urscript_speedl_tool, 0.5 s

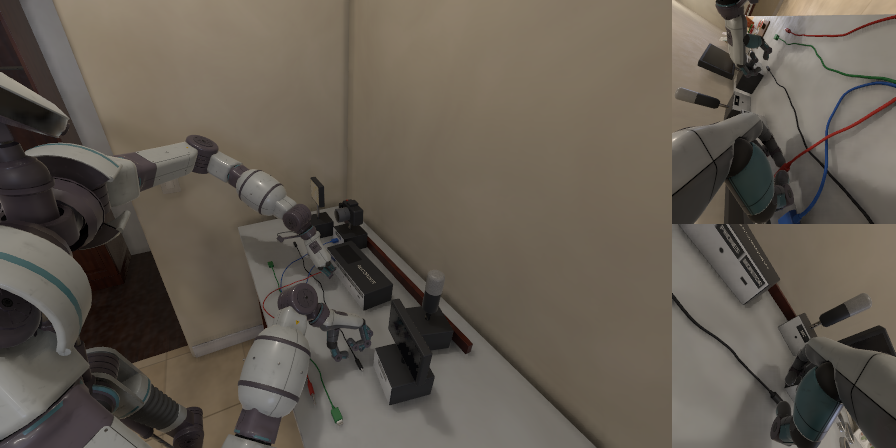R 48 770 553, 24 90 -36, 92 -9 39, 16, tips 24 33 134, 26 84 135, 8 54 93. L -34 768 928, 33 89 32, -48 -13 87, 0, tips 24 -43 133, 27 -71 135, 9 -56 79. Base. Camera 805, 0 51 86, 100 1 0

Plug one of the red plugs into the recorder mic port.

speedl(in_tool([0.000, 0.000, 0.000, 0.00, 0.00, 0.00]), a=5) # right
rq_move(221) # right
set_thumb([0.000, 0.000, 0.000]) # right
set_index([0.000, 0.000, 0.000]) # right
set_middle([0.000, 0.000, 0.000]) # right
speedl(in_tool([-0.036, -0.002, 0.017, 0.00, -0.10, -0.01]), a=5) # left
rq_move(254) # left
set_thumb([0.001, -0.013, -0.005]) # left
set_index([0.003, 0.012, -0.005]) # left
set_middle([0.000, 0.000, 0.000]) # left
set_base([0.000, 0.000, 0.000])
